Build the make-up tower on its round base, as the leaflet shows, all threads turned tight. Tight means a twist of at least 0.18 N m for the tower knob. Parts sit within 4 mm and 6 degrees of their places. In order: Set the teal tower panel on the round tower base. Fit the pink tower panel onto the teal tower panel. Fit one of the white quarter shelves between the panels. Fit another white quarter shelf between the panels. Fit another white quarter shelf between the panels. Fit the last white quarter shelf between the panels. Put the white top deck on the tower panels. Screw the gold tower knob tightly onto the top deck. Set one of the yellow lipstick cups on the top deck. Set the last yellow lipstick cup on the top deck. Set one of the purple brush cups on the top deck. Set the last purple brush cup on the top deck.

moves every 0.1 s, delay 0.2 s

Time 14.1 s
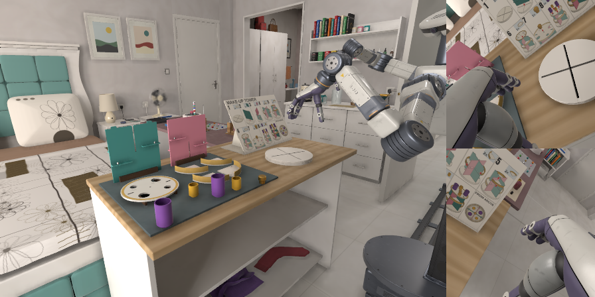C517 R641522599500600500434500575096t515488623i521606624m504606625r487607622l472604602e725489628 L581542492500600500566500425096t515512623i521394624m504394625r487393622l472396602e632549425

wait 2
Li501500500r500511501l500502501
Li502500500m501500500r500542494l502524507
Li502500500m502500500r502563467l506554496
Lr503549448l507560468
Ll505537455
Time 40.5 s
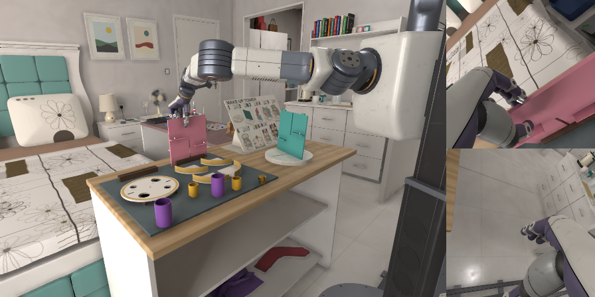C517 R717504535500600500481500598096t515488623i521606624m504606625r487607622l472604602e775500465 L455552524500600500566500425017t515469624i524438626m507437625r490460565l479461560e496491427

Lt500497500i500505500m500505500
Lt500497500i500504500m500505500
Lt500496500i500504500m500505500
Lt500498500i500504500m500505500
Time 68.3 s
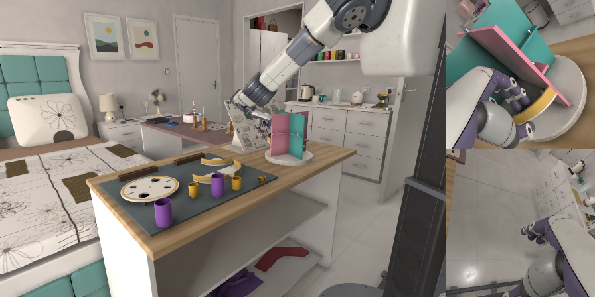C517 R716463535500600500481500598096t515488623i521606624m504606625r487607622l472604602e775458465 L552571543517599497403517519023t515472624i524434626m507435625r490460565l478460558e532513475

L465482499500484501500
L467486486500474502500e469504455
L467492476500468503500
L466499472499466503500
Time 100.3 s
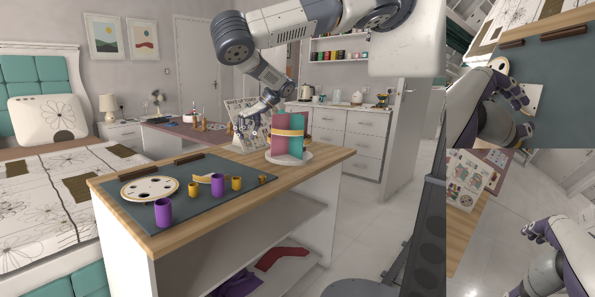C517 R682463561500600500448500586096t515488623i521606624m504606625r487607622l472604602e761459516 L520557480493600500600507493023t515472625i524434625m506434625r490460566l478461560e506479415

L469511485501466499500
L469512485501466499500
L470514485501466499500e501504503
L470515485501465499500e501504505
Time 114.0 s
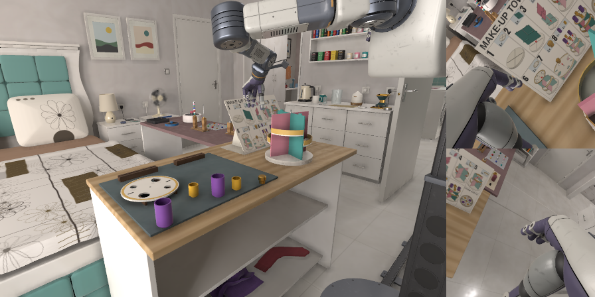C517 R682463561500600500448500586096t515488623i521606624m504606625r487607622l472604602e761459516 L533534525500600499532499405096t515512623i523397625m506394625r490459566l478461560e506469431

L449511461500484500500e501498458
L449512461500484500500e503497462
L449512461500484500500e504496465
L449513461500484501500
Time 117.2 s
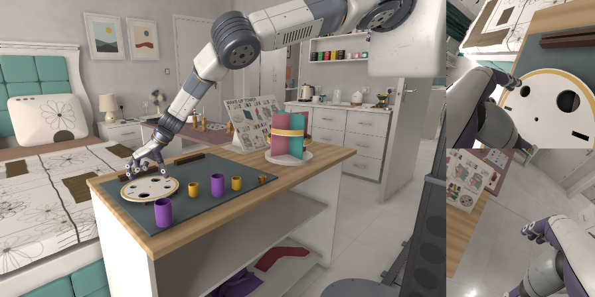C517 R682463561500600500448500586096t515488623i521606624m504606625r487607622l472604602e761459516 L434581449500600500600500494096t515512623i524396625m506394625r490459566l478461560e508481405

Li495498499m501537455
Lm502514469
hold
hold
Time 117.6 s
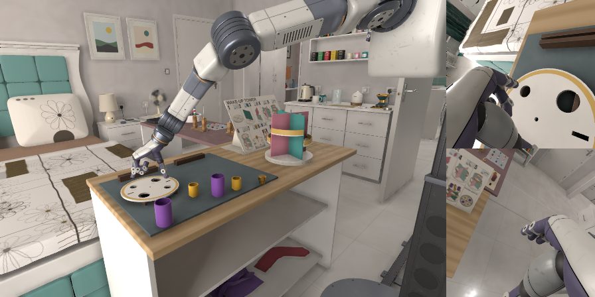C517 R682463561500600500448500586096t515488623i521606624m504606625r487607622l472604602e761459516 L434581449500600500600500494073t515512623i516395624m506454587r490459566l478461560e508481405

L500506499m500500499e499501506
L500513499
L500519500
L500522500
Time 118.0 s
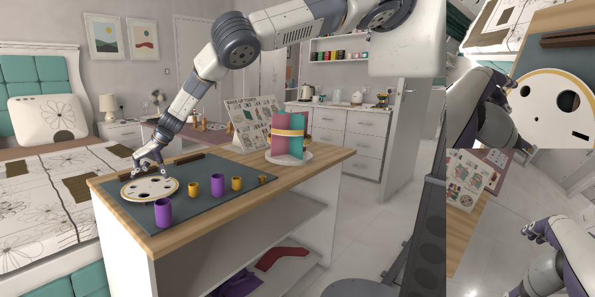C517 R682463561500600500448500586096t515488623i521606624m504606625r487607622l472604602e761459516 L435582449500600500600500494071t515512623i515394624m506457575r490459566l478461560e508481406

L500520500
L500515500
L500509500
L500505501
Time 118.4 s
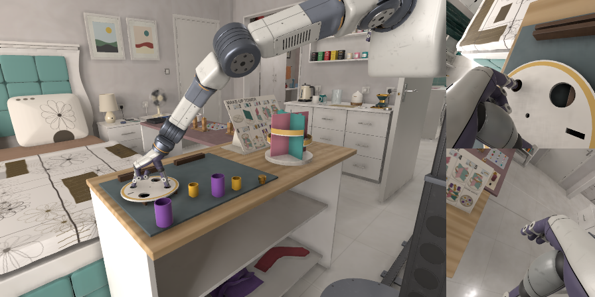C517 R682463561500600500448500586096t515488623i521606624m504606625r487607622l472604602e761459516 L435590449500600500600500494071t515512623i515394624m506457575r490459566l478461560e509486411

hold
hold
hold
Lt500483501i500511501
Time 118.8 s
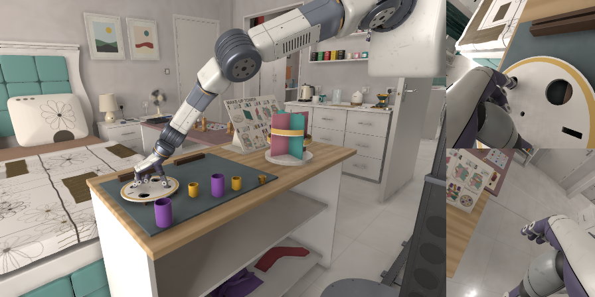C517 R682463561500600500448500586096t515488623i521606624m504606625r487607622l472604602e761459516 L434592449500600500600500494071t515512623i515394624m506457575r490460566l478461560e510489412

hold
Lt500489501i500514501
L500500500t500498501i500508502m500500499l500500499
Lt500494502i500514504m500500497r500500497l501500498
Lt500484502i500516503l501500497
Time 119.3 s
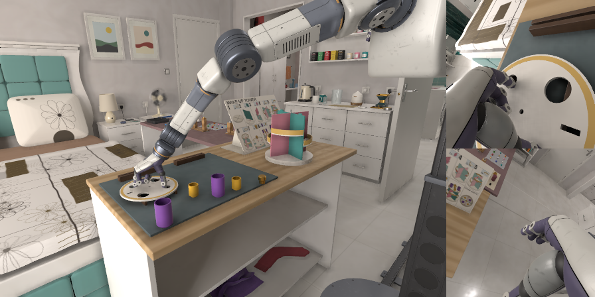C517 R682463561500600500448500586096t515488623i521606624m504606625r487607622l472604602e761459516 L434592449500600500600500494059t515503624i515400624m506457574r490460566l478461560e510489412

L500499500m500500497r500500497
L500497500m500500497r500500497l501499497
L500494500m500500497r500500497
L500490500m500500497r500500497l501499498
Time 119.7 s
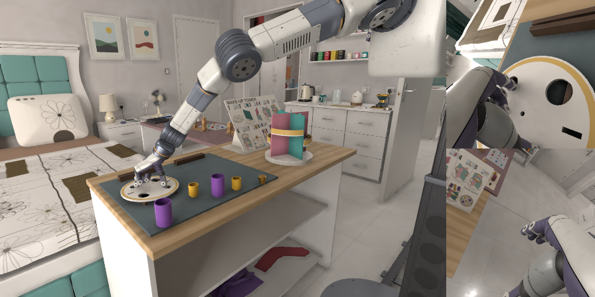C517 R682463561500600500448500586096t515488623i521606624m504606625r487607622l472604602e761459516 L434592449500600500600500494060t515504624i515403626m506456571r490460563l479461557e510489412

L500487499m500500497r500500497l500500498
L500485500
L500488500m500500497r500499497l500500498
hold
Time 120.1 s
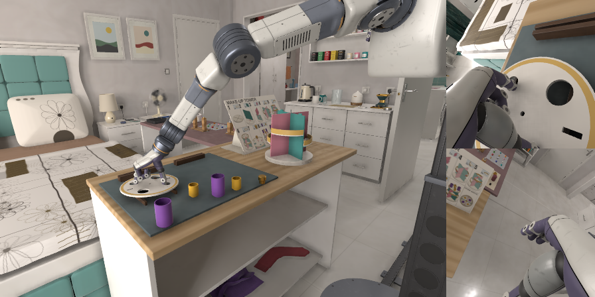C517 R682463561500600500448500586096t515488623i521606624m504606625r487607622l472604602e761459516 L434588449500600500600500494060t515504624i515403626m506456567r490460559l479460554e509486410

hold
L500499500m500499498r499499499l500499499
hold
L500497500
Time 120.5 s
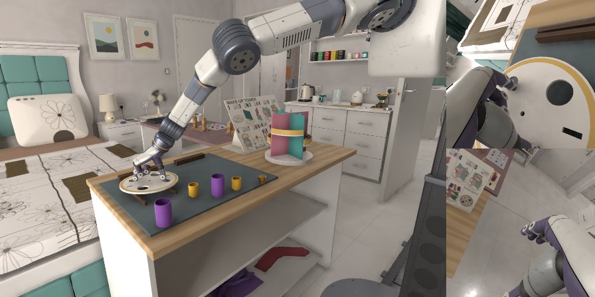C517 R682463561500600500448500586096t515488623i521606624m504606625r487607622l472604602e761459516 L434586449500600500600500494060t515504624i515403626m506456564r490459557l479460552e508484408

L502490501500502500500r500498499l500499499
L504481502500506500500
L511471507501510500500
L519464512501513500500
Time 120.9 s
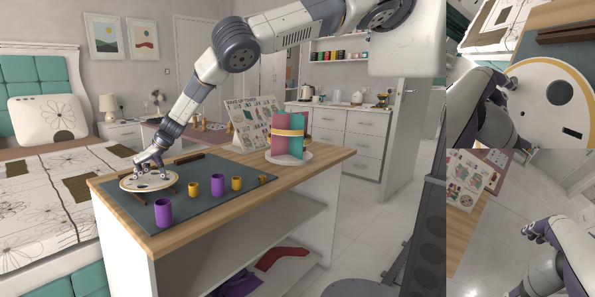C517 R682463561500600500448500586096t515488623i521606624m504606625r487607622l472604602e761459516 L435584449500600500600500492060t515504624i515403626m506455563r490457556l478459551e508483407

L530461519501516500500
L539462523500517500500
L544467527500518499500
L547470530500519499500
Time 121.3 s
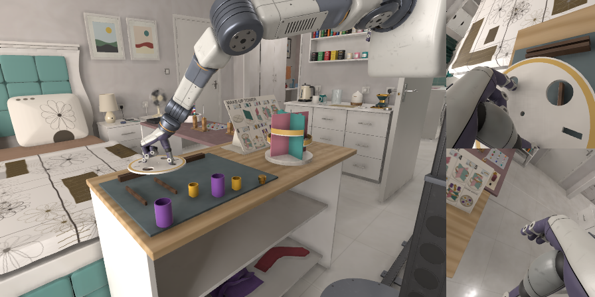C517 R682463561500600500448500586096t515488623i521606624m504606625r487607622l472604602e761459516 L444570455500600501596501473060t515504624i515403626m506455563r490457556l478458551e508474396

L548475531500519499500
L549478531501519499500
L550480531501519499500
L550480531501518499500
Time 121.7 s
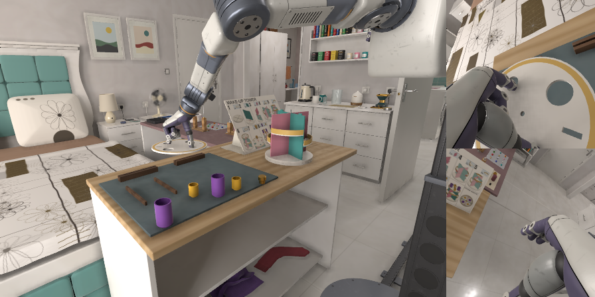C517 R682463561500600500448500586096t515488623i521606624m504606625r487607622l472604602e761459516 L462558466500600500586500449060t515504624i515403626m506455563r490457556l478458551e510468388

L551482532500518499500e497496505
L550484532500518499500
L550485532500519499500
L551486531500519499500
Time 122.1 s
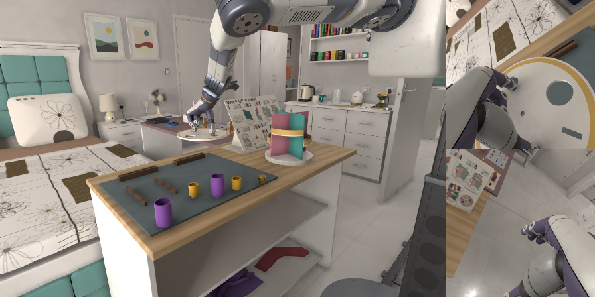C517 R682463561500600500448500586096t515488623i521606624m504606625r487607622l472604602e761459516 L483551479501600501570500429060t515504624i515403626m506455563r490457556l478458551e510466387

L552486532501519499500
L551486532501518500500
L551487532500518500500
L551487533500518499500e493502531
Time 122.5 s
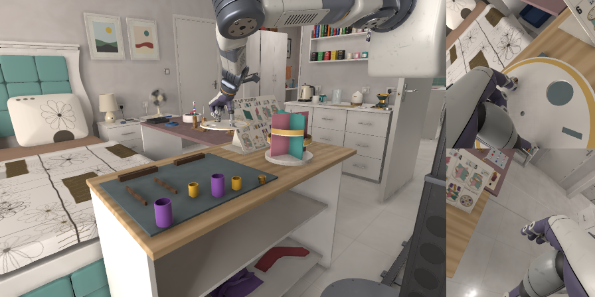C517 R682463561500600500448500586096t515488623i521606624m504606625r487607622l472604602e761459516 L503545492502600501549500413060t515504624i515403626m506455563r490457556l478458551e509466392

L551488533500519499500
L551488532500519499500
L552489532500518499500
L551489532500518499500
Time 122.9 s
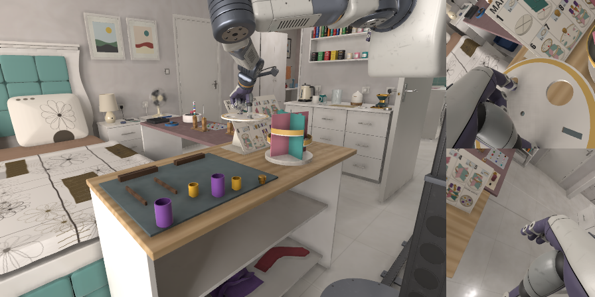C517 R682463561500600500448500586096t515488623i521606624m504606625r487607622l472604602e761459516 L524540505502600501525500403060t515504624i515403626m506455563r490457556l478458551e506468403

L552489533500519499500e499501546
L552490533500519500500e502499550
L552491533501518500500e505499551
L551493532500518499500e509500552
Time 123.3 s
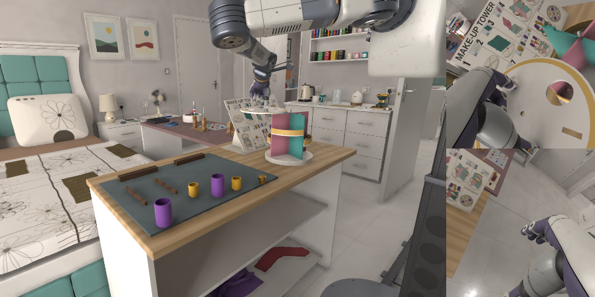C517 R682463561500600500448500586096t515488623i521606624m504606625r487607622l472604602e761459516 L545536518503600499499499400060t515504624i515403626m506455563r490457556l478458551e505469420

L550495531500518499500e511500550
L547497529500517499500e514500548
L540502525501514500500
L530506519501511500500
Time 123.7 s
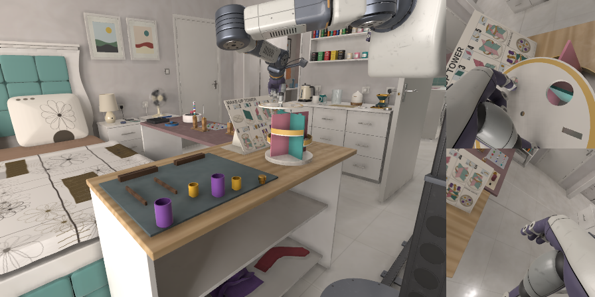C517 R682463561500600500448500586096t515488623i521606624m504606625r487607622l472604602e761459516 L566534531503600499474499403060t515504624i515403626m506455563r490457556l478458551e508469440

L519510511500507499500
L508511505500504499500
L502508501
hold
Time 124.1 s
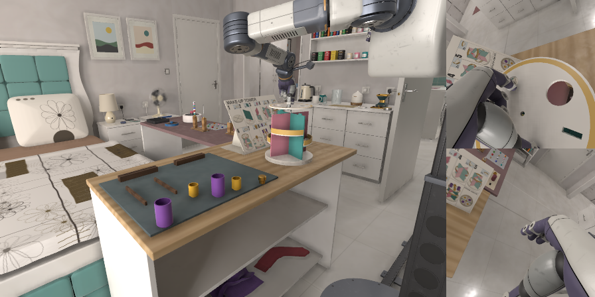C517 R683463562500600500448500586096t515488623i521606624m504606625r487607622l472604602e761459516 L577537538503600498461499408060t515504624i515403626m506455563r490457556l478458551e513471454

hold
hold
L500500500
L500501500
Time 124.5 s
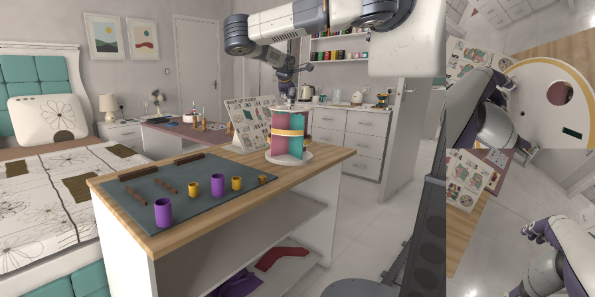C517 R682463561500600500448500586096t515488623i521606624m504606625r487607622l472604602e761459516 L577538538504600498460500408060t515504624i515403626m506455563r490457556l478458551e513472454

L500503500
L500504500
L500504500500499500500
L500503500500498500500
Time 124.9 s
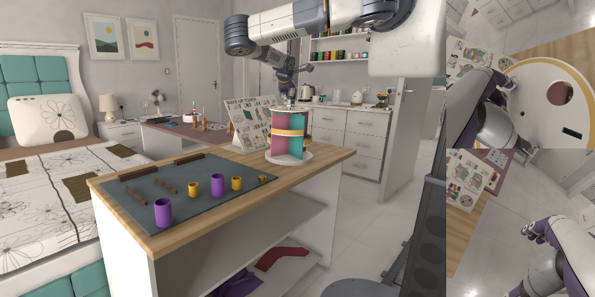C517 R682463561500600500448500586096t515488623i521606624m504606625r487607622l472604602e761459516 L577539538504600498460500408060t515504624i515403626m506455563r490457556l478458551e514472454

L500503500500497500500
L501503499
L500503499500498501500
L500502500
